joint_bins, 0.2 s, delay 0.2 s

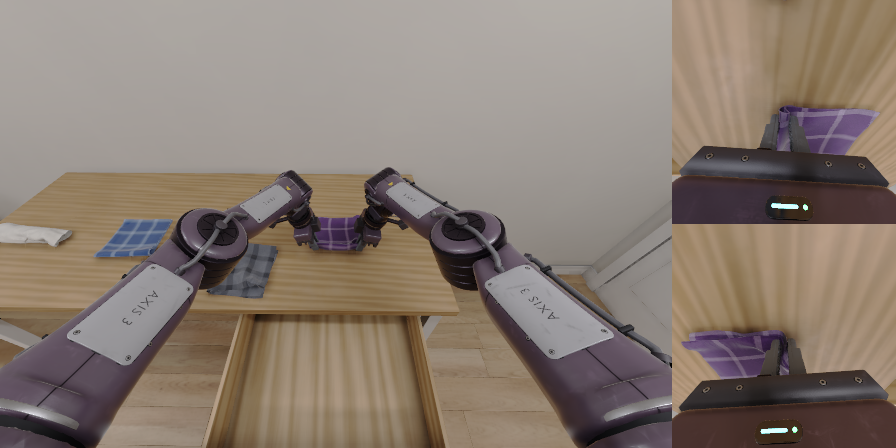R joints 79 -3 -117 18 -57 31 33, 671 -78 844, 7 25 -96, -100 1 -7, 10. L joints 80 -5 -128 19 -50 39 43, 677 68 844, 7 -26 -96, 100 0 7, 14. Torso joints 769. Base. Head 0 45. Camera 140 0 1482, 70 0 -71, 0 -100 0

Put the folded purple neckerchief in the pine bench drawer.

133 133 136 137 122 122 127 17 134 133 135 137 122 123 126 24 128 128 128 128 128 128
